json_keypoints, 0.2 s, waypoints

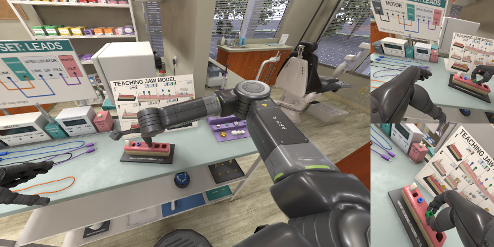R 477 -8 81, -1 0 -100, 100 9 -1, 12, tips 15 33 124, 24 60 125, 6 60 125, -10 42 56, -22 42 51. L 355 267 172, 18 -68 -71, -97 -26 0, 96, tips 15 12 123, 21 -106 124, 4 -106 125, -13 -107 122, -28 -104 102. Base. Head -21 39. Camera 89 -28 513, 70 -27 -66, -35 -94 2
{"right": {"points": [478.1, -8.8, 201.1, 461.4, -9.6, 81.3, 493.1, -6.8, 81.0], "thumb": [15.2, 33.2, 124.0], "index": [23.8, 59.9, 125.4], "middle": [6.2, 60.1, 124.6], "ring": [-10.3, 41.8, 56.2], "little": [-21.7, 41.5, 51.2]}, "left": {"points": [333.4, 349.3, 256.8, 299.5, 252.2, 172.1, 411.5, 282.3, 172.1], "thumb": [15.0, 12.0, 123.1], "index": [21.1, -105.7, 124.2], "middle": [4.0, -106.2, 125.3], "ring": [-12.6, -106.9, 121.6], "little": [-28.2, -104.4, 102.2]}, "base": [0.0, 0.0, 0.000], "head": [-0.359, 0.688]}

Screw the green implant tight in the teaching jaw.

{"right": {"points": [479.4, -8.7, 201.0, 470.2, -4.3, 81.0, 488.1, -13.2, 81.0], "thumb": [15.9, 40.1, 121.9], "index": [22.9, 56.4, 124.5], "middle": [6.2, 58.6, 123.9], "ring": [-10.2, 42.8, 56.4], "little": [-21.4, 41.9, 50.9]}, "left": {"points": [333.6, 349.2, 257.0, 299.7, 252.2, 172.1, 411.7, 282.2, 172.2]}, "base": [-0.1, -0.1, 0.000]}
